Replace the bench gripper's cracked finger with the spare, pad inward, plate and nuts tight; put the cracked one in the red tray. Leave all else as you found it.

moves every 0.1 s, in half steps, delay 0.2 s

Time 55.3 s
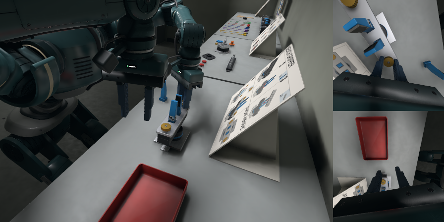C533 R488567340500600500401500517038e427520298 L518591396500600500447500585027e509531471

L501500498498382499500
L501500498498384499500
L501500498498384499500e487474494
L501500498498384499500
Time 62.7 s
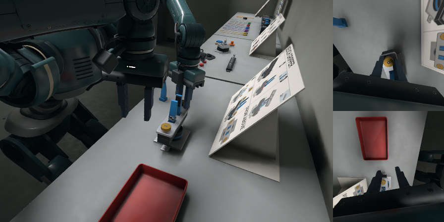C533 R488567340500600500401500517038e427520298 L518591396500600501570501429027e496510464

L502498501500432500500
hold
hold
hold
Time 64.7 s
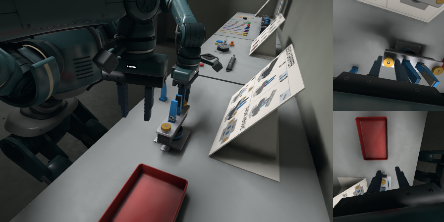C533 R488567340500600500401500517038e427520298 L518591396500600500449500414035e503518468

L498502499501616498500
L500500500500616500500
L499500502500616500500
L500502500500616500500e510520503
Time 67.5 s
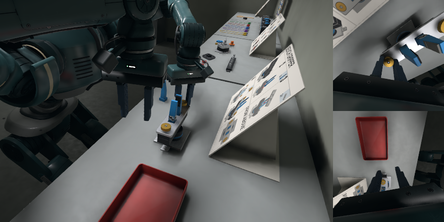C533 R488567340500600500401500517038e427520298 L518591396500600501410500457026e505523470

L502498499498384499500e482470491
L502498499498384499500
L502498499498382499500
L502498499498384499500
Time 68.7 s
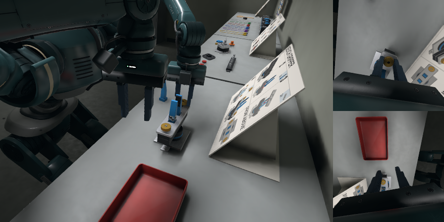C533 R488567340500600500401500517038e427520298 L518590396500600500599500483026e492506461

hold
hold
R504502507500530500500 L497478503500502500500
R510506515501564498500 L489458509500506500500
R515506521501584498500e518490509 L465472534500512500500
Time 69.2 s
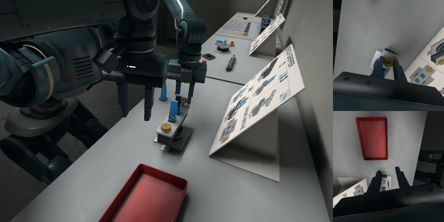C533 R488567340500600500401500517038e427520298 L518589396500600500599500485026e491505461

R517508522500598500500e521484514 L439500559500518500500
R518508524500604500500e523486515 L430528569500520500500e475470557
R518506524501604498500e523490515 L430546569502522501500
R518508524501604498500e522486517 L433560566502522501500
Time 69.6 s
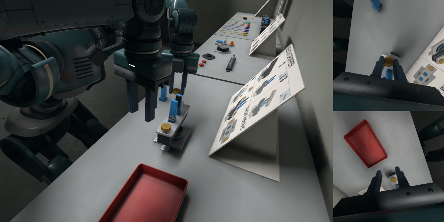C533 R491568344500600500429500571038e430517301 L511584404500600500597500476026e487499470

R518508524501606498500e525490516 L438566561500522500500
R520508525501606498500 L446570551500520500500
R518508524502604499500 L459570540502518501500
R518508524502606499500e522488519 L476556524502512501500
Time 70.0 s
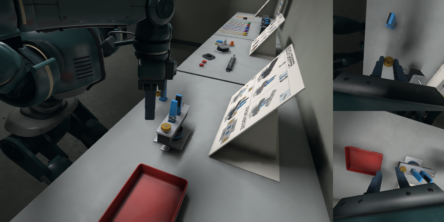C533 R495570350500600500503500600038e436514304 L496597419500600500592500460026e484496478

R519508522500606500500 L491538508500506500500
R519510522500606500500e522488523 L498528501
R518508524501604498500e521492521 L499520502
R517508526501606498500e519484526 L500512500
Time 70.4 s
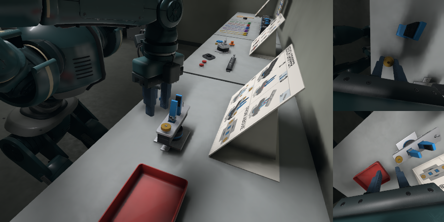C533 R499572355500600500575500567038e441511309 L490609424500600500587500451026e486497475

R518508524500602500500e515474534
R515506519500584500500e510476530
R513504514502564499500e506482523
R506502508502536499500
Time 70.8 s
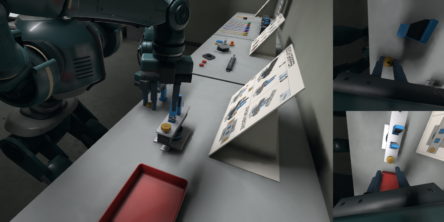C533 R503574361500600499600500493038e445507315 L490611425500600500587500451026e486498473

R501500502500512500500
hold
hold
L500504500500500500520
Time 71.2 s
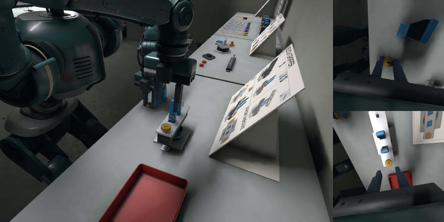C533 R505574363500600500593500463038e446504319 L490611425500600500587500451026e486498473

hold
L500502500
hold
R500500500
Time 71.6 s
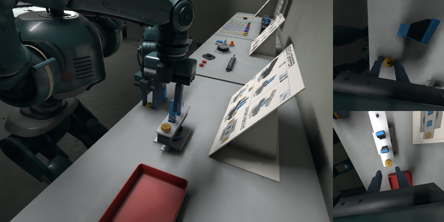C533 R505574363500600500593500463038e446504319 L490612424500600500587500451039e487498473

hold
R500514500 L500488500500504500516
R502540501 L502468499500510500500
R502558501 L511446497500528500500
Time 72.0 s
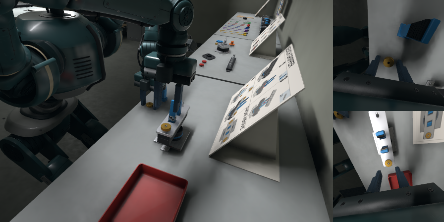C533 R505574363500600500593500463038e446504319 L490612425500600500587500451046e487498473

R501560502 L527432493500558500500
R502550501 L545424488500580500500
R502538501 L556422485500592500500
R500526500500500500462 L565420486500598500500
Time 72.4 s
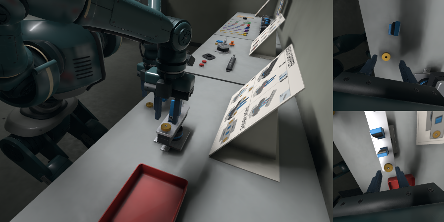C533 R505585363500600500593500463038e449507318 L493601424500600500572500431062e487499483

L567422484502596499500
L567426484502594499500
L563434485500586500500
L552448486500570500500
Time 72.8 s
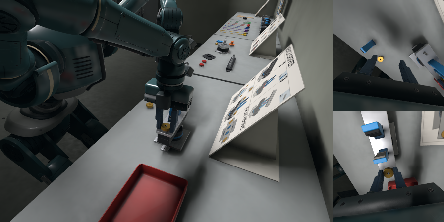C533 R505591363500600500593500463028e451509318 L506583420500600500508500400062e492506491

L536464490501552498500
L523480494501530498500e503500490
L509492496500512500500
hold
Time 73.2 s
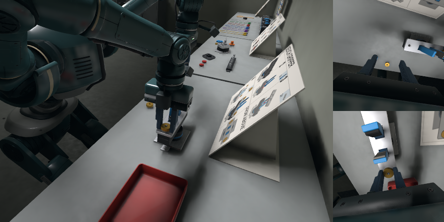C533 R505591363500600500593500463027e451509318 L518571417500600500455500410062e496510490

hold
hold
hold
R500500500500450500500e503520482
R500500500500400500500e510544467
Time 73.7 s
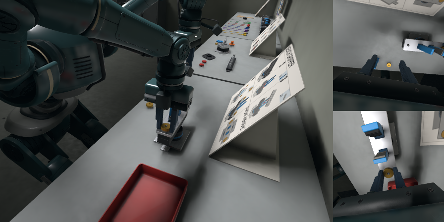C533 R505591363500600500593500463027e451509318 L519570417500600500451500413062e496510489

R500500500500384500500
R500500500500386500500
R500500500500384500500
R500500500499384502500
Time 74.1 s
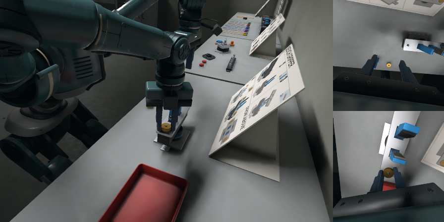C533 R505591363500600500598500522027e453516313 L519570417500600500451500413062e496510489

R500500500499384502500e506518493
R500500500499384502500
R500500500498384499500
R500500500498384499500
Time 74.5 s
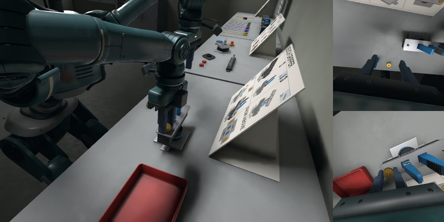C533 R505591363500600500544500590027e454521310 L519570417500600500451500413062e496510489

R500500500498384501500e506516495
R500500500498384501500
R500500500498382499500
R500500500500384500500e504514495
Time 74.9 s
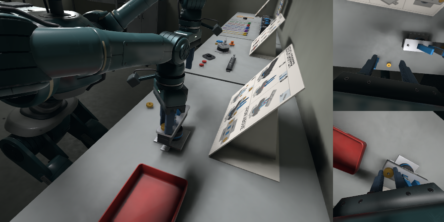C533 R505591363500600500458500591027e455526308 L519570417500600500451500413062e496510489

R500500500498384499500
R500500500498384499500
R500500500500384500500e503514497
R500500500500384500500
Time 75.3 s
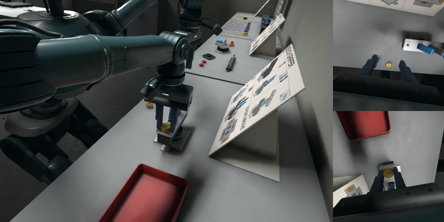C533 R505591363500600500403500523027e456530307 L519570417500600500451500413062e496510489

R500500500500384500500
R500500500500384500500e504512499
R500500500498384501500
R500500500498384501500
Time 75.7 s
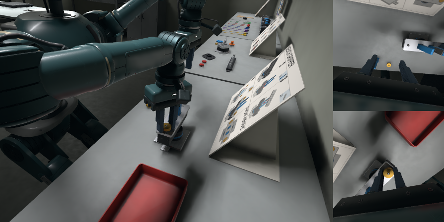C533 R505591363500600500421500439027e457534306 L519570417500600500451500413062e496510489

R500500500500382500500e504512499
R499500502500392500510
R499500502498432499508
hold
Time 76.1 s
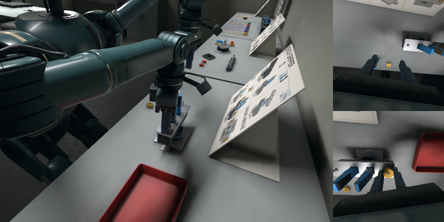C533 R505591363500600500498500400027e457537305 L519570417500600500451500413062e496510489

R500500500499496502500
R500500500499508502500
R500500500500550500500
R500498500501594498500e494486500
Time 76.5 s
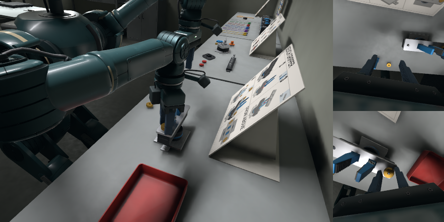C533 R505591363500600500528500404035e458538305 L519570417500600500451500413062e496510489

R500500500501614498500
R500500500500616500500
R500500500502618501500e497486503
R500500500502618499500
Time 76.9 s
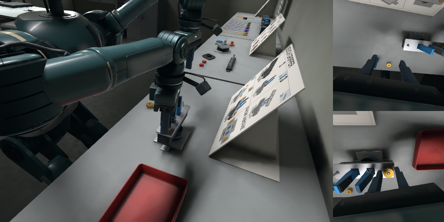C533 R505591363501600500469500405035e457535305 L519570417500600500451500413062e496510489

R500500500501616498500
R501500498500616500500e496482505
R500498500500616500500
R500500500500618500500
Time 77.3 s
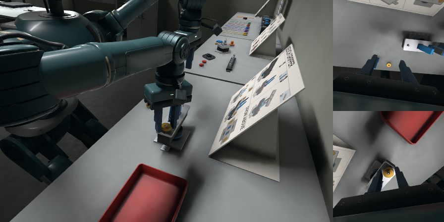C533 R505591363500600500406500465035e457533306 L519570417500600500451500413062e496510489

R500500500501618498500e494482505
R500500500501616498500
R500500500500616500500e494480505
R500500500502618501500
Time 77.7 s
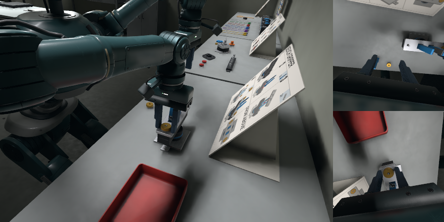C533 R505591363500600500414500551035e456529307 L519570417500600500451500413062e496510489

R500500500501618498500
R500500500501614498500e493476508
R500500500500616500500
R500498500500616500500
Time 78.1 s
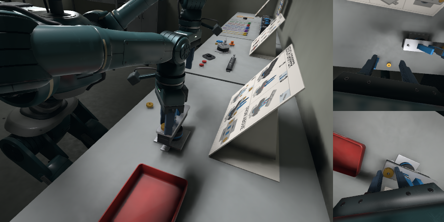C533 R505591363500600500487500599035e455525308 L519570417500600500451500413062e496510489

R500500500501614498500
R500500500501616498500e492474512
R500500500500618500500
R502500501500608500465
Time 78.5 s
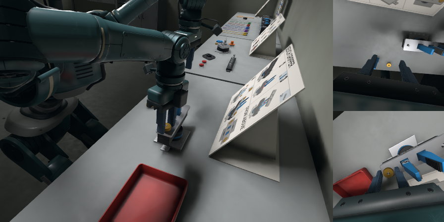C533 R505591363500600500569500573035e454520310 L519570417500600500451500413062e496510489

R500500500500568500500
R500500500500522500500
hold
R500500500500490500500
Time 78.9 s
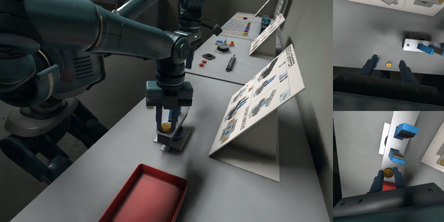C533 R505591363500600500600500507028e453515313 L519570417500600500451500413062e496510489

R500500500500450500500
R500498500500406500500e501516490
R500498500500386500500
R500498500499384502500
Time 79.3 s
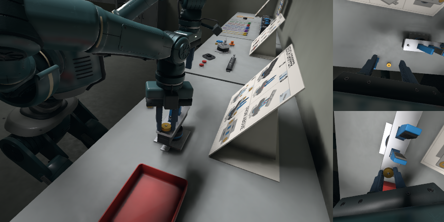C533 R505591363500600500597500522027e453517313 L519570417500600500451500413062e496510489

R500498500499384502500
R500498500499382502500e505518491
R500498500499384502500
R500498500498384499500
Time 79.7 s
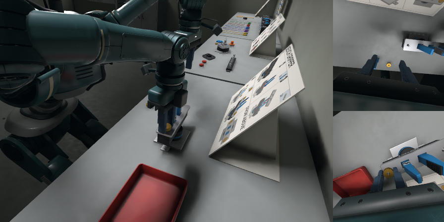C533 R505591363500600500544500590027e454522310 L519570417500600500451500413062e496510489

R500498500498384499500e506516495
R500498500498384499500
R500498500498382499500
R500498500498382499500e505514497
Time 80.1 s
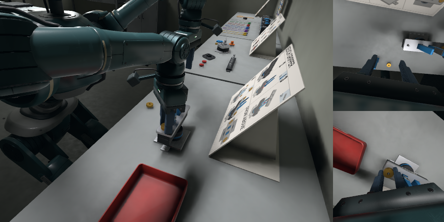C533 R505591363500600500458500591027e455526308 L519570417500600500451500413062e496510489

R500498500498382499500
R500498500498384499500
R499498502500384500500e503512497
R499498502500384500500
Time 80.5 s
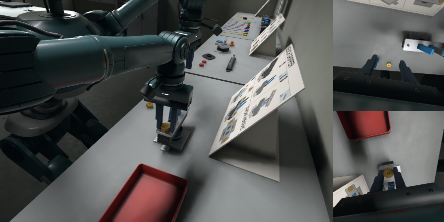C533 R505591363500600500403500524027e456530306 L519570417500600500451500413062e496510489

R499498502498382499500
R499498502498384501500e504510499
R499498502499384502500
R499498502499384502500
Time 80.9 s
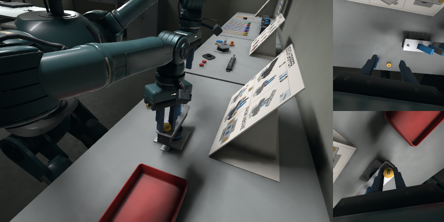C533 R505591363501600500421500439027e457534306 L519570417500600500451500413062e496510489

R499498502499382502500e504512499
R499498502498390501500
R499498502498434499500
R499498502500478500500
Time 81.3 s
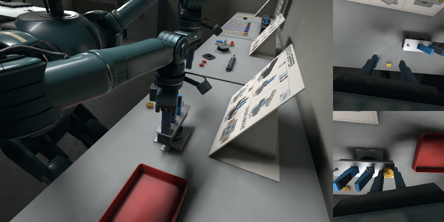C533 R505591363500600500498500400027e457537305 L519570417500600500451500413062e496510489

R499498502500496500500
hold
R499498502500500500510
R499498502500500500508
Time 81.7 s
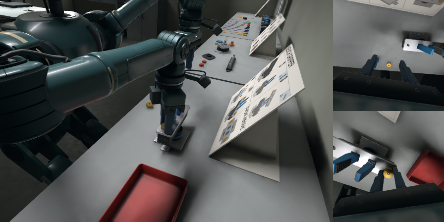C533 R505591363500600500528500404027e458538305 L519570417500600500451500413062e496510489

R500500500
hold
R501502498500510500500
R500500500500550500500
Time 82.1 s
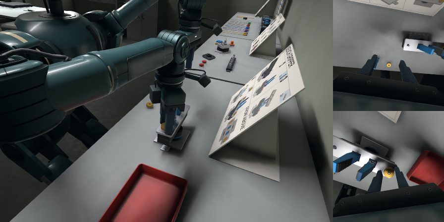C533 R505590363500600500528500404035e458538305 L519570417500600500451500413062e496510489

R500500500500594500500e497484503
R500500500500612500500
R500500500500616500500
R500502500500616500500e499486504
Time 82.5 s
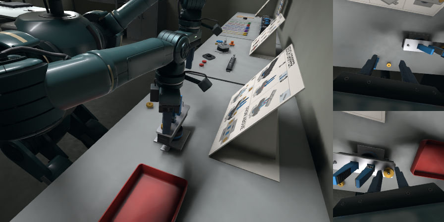C533 R505590363500600500491500400035e458536305 L519570417500600500451500413062e496510489

R500500500501618498500
R500500500501618498500
R501500498502616501500e493482502
R501500498502616501500
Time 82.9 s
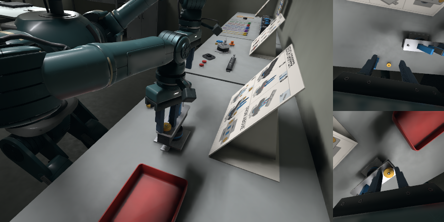C533 R505590363500600500416500445035e457533306 L519570417500600500451500413062e496510489

R500500500501616498500
R500500500501616498500
R500500500500614500500e496480507
R500500500500616500500
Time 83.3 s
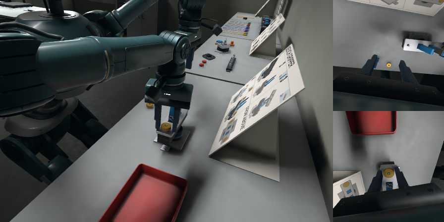C533 R505591363500600500405500532035e456530307 L519570417500600500451500413062e496510489

R500500500500618500500
R500500500500616500500e496478507
R500500500501618498500
R500500500501616498500
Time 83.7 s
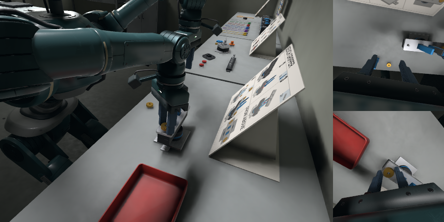C533 R505591363500600500464500593035e455526308 L519570417500600500451500413062e496510489

R500500500500616500500e495478511
R500500500500616500500
R502500501501616498500
R501500498501618498500e494474513
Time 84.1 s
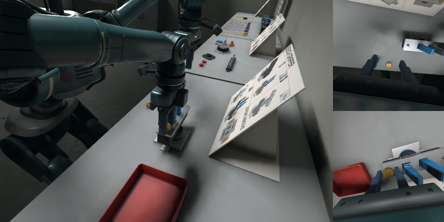C533 R505591363500600500551500586035e454521310 L519570417500600500451500413062e496510489

R500500500500608500465
R500500500500568500500
hold
R502500501 L502500501
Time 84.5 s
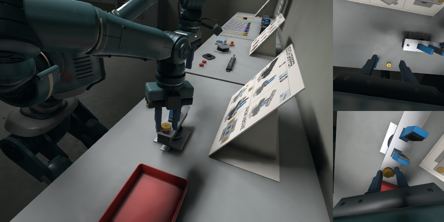C533 R505591363500600500599500516031e453516313 L519570417500600500451500413062e496510489

R502500501500492500500
R502500501500450500500
R502500501500404500500
R502500501500384500500e503522488
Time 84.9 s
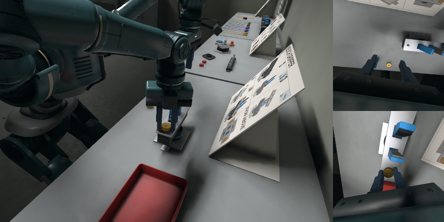C533 R505591363500600500600500508027e453516313 L519570417500600500451500413062e496510489

R502500501499382502500
R502500501499382502500
R500500500499384502500
R500500500500384500500e504516493
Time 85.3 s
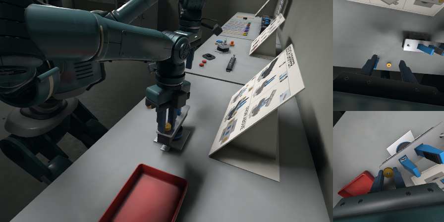C533 R505591363500600500564500577027e454521310 L519570417500600500451500413062e496510489

R500500500500382500500
R500500500500384500500
R501500498498384499500
R501500498498384499500e504514495
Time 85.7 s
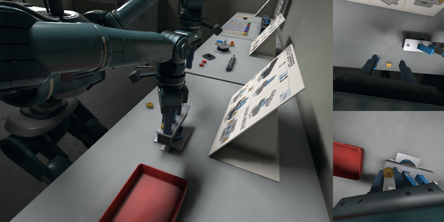C533 R505591363500600500479500598027e455525308 L519570417500600500451500413062e496510489

R501500498498382499500
R501500498498384499500
R501500498498384499500e503514497
R501500498498384499500
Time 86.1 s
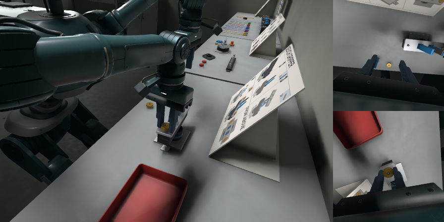C533 R505591363500600501410500545027e456530307 L519570417500600500451500413062e496510489

R503500497498382499500
R503500497498384499500e504512499
R503500497498386499500
R502500499498384499500
